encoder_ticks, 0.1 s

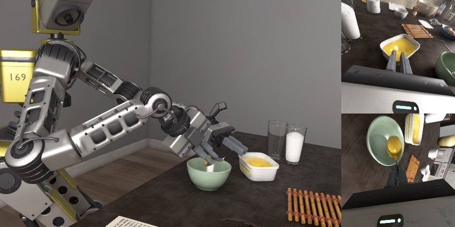R joints -16 48 34 119 62 -70 -99, 425 -434 102, 72 11 -68, 67 17 73, 6. L joints 58 -21 -59 33 64 -18 153, 597 -264 60, 52 -77 -36, -83 -56 0, 12. Torso joints 306. Camera 117 -1179 372, 25 95 -20, 97 -25 4
1864,2599,2430,3404,2753,1246,921,6,2710,1807,1379,2422,2776,1840,3790,12,306

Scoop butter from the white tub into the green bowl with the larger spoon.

1824,2556,2446,3438,2712,1318,837,0,2710,1807,1378,2419,2777,1836,3788,12,306
